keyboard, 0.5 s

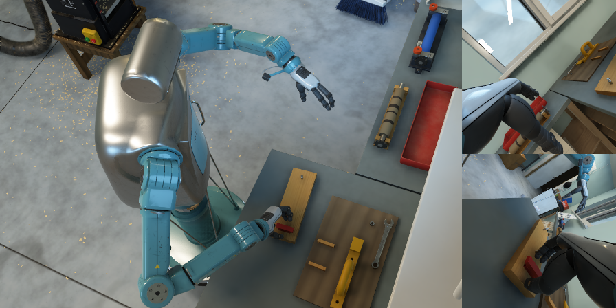R -64 1432 590, 40 92 -5, 39 -12 91, 45, tips 15 17 124, 21 77 125, 5 77 125. L 77 1302 977, 27 93 -26, -68 38 63, 96, tips 15 12 123, 21 -106 124, 4 -106 125. Base. Camera 1473, -14 84 52, 99 16 0

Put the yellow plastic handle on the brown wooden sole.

R> d4 r20 s4 k1 e2
